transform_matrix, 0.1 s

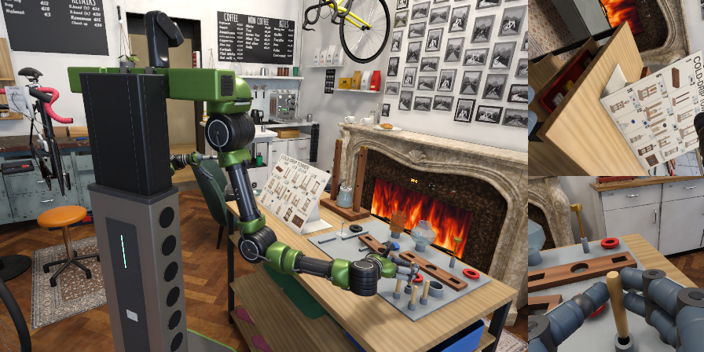R 213 -795 102, 62 -75 -21, -77 -64 0, 8, tips 0 -13 145, 12 11 147, -12 12 147. L 610 195 183, 57 -72 -40, -10 -54 84, 126, tips 0 75 145, 12 -74 147, -12 -74 147. Base. Camera -728 -709 657, 87 39 -31, 42 -91 2
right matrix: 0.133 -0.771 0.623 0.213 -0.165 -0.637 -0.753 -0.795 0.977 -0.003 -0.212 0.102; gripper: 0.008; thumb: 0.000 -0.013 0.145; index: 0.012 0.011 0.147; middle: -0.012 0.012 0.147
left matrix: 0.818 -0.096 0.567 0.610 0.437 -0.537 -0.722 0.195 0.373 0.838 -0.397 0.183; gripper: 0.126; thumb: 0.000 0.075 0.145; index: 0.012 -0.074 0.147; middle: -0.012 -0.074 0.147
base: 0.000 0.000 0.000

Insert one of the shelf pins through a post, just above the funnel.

right matrix: 0.133 -0.770 0.624 0.226 -0.163 -0.638 -0.752 -0.784 0.978 -0.002 -0.210 0.149; gripper: 0.000; thumb: 0.000 -0.009 0.144; index: 0.012 0.007 0.145; middle: -0.012 0.009 0.145
left matrix: 0.818 -0.096 0.567 0.610 0.438 -0.535 -0.722 0.196 0.373 0.839 -0.396 0.183
